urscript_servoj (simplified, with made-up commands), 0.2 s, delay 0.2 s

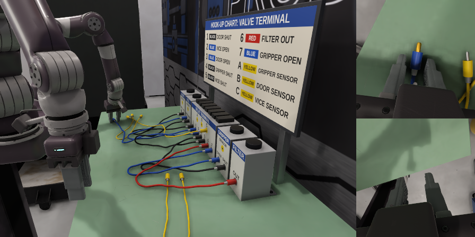R joints 52 14 6 126 0 33 -42, 249 -432 167, 0 0 -100, -18 -98 0, 30. L joints 18 15 54 103 -74 25 161, 292 357 17, -12 39 -92, 95 30 0, 30. Torso joints 733. Base. Camera 345 -841 448, 23 91 -35, 97 -25 -1
right: servoj([0.9071, 0.2520, 0.1027, 2.2013, 0.0001, 0.5820, -0.7252])
right: rq_move(174)
left: servoj([0.3133, 0.2583, 0.9481, 1.8000, -1.2836, 0.4324, 2.8181])
left: rq_move(173)
set_torso([0.733])
set_base([0.000, 0.000, 0.0000])

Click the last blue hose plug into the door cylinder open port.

right: servoj([0.9060, 0.2500, 0.1021, 2.2012, -0.0004, 0.5847, -0.7236])
left: servoj([0.3136, 0.2631, 0.9490, 1.7963, -1.2776, 0.4330, 2.8208])
left: rq_move(254)
